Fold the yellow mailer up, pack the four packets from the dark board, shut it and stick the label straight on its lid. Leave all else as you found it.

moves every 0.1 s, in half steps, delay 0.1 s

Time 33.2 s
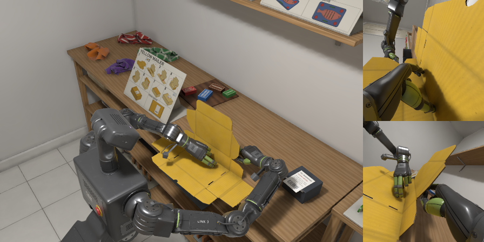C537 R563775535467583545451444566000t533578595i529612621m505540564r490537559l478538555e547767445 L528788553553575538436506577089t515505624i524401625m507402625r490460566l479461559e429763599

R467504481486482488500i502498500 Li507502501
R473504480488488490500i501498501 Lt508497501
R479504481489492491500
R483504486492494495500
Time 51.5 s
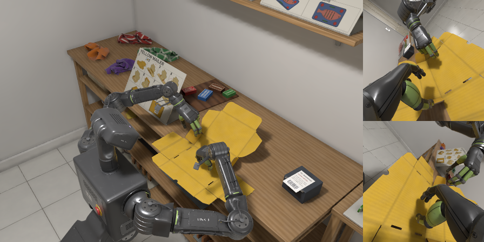C537 R525779531520596518446496584048t515517625i524580625m506580625r490540565l478539559e548758437 L513760574518598510433505574068t515494624i524412626m506412625r490460566l479461560e419742604

R465480458514516493500 L552502479500508512500
R485492486
L496498502501500498500
R496498502
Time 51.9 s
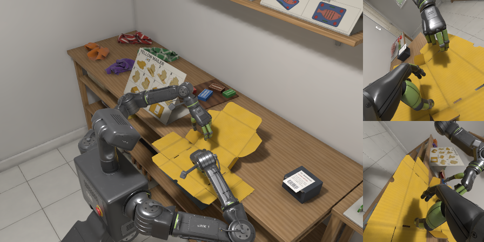C537 R520775523527593524454491588055t515512624i524582625m506582625r490540566l478539559e548756427 L522761570511599509436500577068t515494624i524412626m506411625r490460566l479461560e435740598

hold
hold
R499498497 L499498497
L501498498
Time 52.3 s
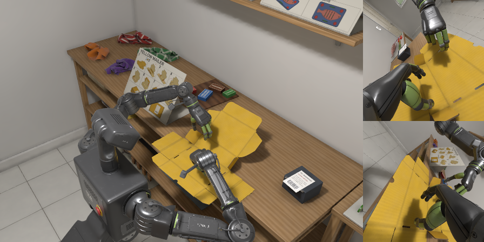C537 R520775524526594523454491588055t515512624i524582625m506582625r490540566l478539559e548756427 L522761570511599509436500577068t515494624i524412626m506411625r490460566l479461560e435740598

hold
R498498499
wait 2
B496498502
B485493508
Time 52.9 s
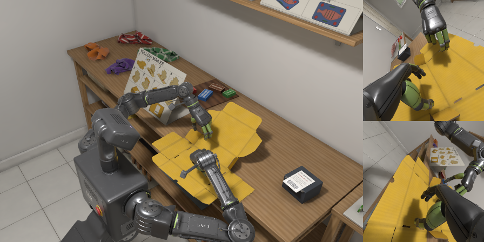C537 R520775523526594523454491588055t515512624i524582625m506582625r490540566l478539559e548756427 L522761570511599509436500577068t515494624i524412626m506411625r490460566l479461560e435740598

B470487515
L492492490 B459483520
B457482521
B464484519
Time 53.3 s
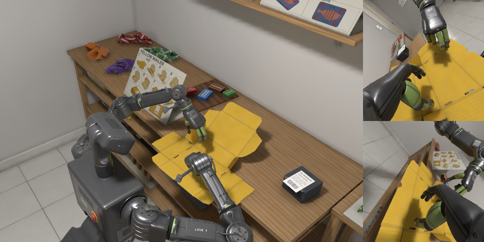C537 R512775517526594524450491586055t515512624i524582625m506582625r490540566l478539559e544756421 L512761563511599509433500575068t515494624i524412626m506411625r490460566l479461560e424740588

B477489512
hold
hold
hold
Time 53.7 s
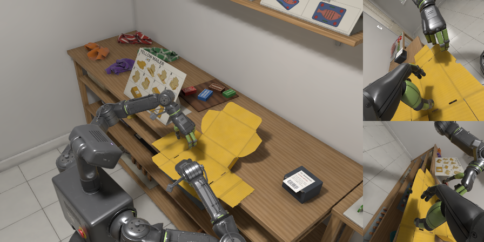C537 R504775508525593526447491584055t515512624i524582625m506582625r490540566l478539559e540756415 L503760554511599510431500572068t515494624i524412626m506411625r490460566l479461560e415740577

hold
hold
hold
hold
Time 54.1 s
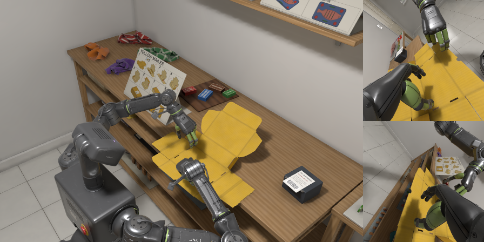C537 R505775509525594525447491584055t515512624i524582625m506582625r490540566l478539559e540756415 L504761556510599510431500572068t515494624i524412626m506411625r490460566l479461560e415740578

hold
hold
hold
R475520486502482484500t500505500i500495500m500495500 L518538506495502506500t500503500i500498500m500498500
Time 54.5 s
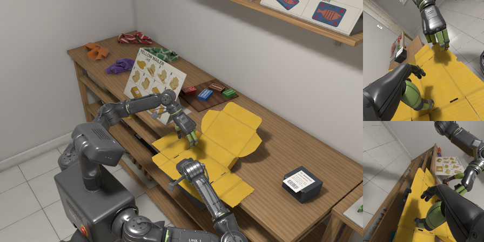C537 R505775509525594525447491585055t515512624i524582625m506582625r490540566l478539559e540756415 L504761556510599510431500572068t515494624i524412626m506411625r490460566l479461560e415740577

R452544473503462467500t500507500 L536578515490504513500
R451558472504460462500i500495500m500495500 L545596517491506515500
R461560478506466466500i500498500m500499500 L541588516492506514500
R480568487509480475500t501512498i499494499m500494499r500501498l501500499 L525572509
